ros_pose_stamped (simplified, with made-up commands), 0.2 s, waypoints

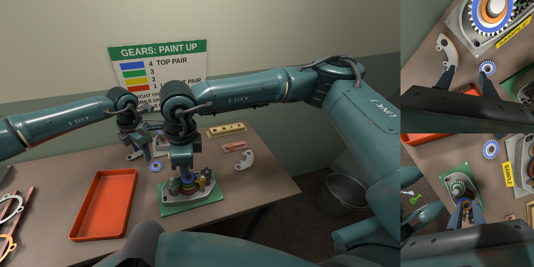R 371 -53 116, 0 0 -100, 98 -19 0, 22. L 522 70 47, 0 0 -100, -82 -57 0, 56. Base. Camera 109 -23 493, 70 -20 -69, -27 -96 0
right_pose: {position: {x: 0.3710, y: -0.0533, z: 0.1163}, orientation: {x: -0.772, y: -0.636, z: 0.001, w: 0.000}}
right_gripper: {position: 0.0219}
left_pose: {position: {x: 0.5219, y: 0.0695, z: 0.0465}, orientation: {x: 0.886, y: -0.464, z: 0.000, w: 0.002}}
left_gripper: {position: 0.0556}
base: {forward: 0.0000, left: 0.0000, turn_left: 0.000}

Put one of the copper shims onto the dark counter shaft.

right_pose: {position: {x: 0.3673, y: -0.0554, z: 0.1143}, orientation: {x: -0.766, y: -0.642, z: 0.001, w: 0.000}}
right_gripper: {position: 0.0002}
left_pose: {position: {x: 0.5218, y: 0.0695, z: 0.0465}, orientation: {x: 0.886, y: -0.464, z: 0.000, w: 0.002}}
base: {forward: -0.0001, left: 0.0001, turn_left: 0.000}
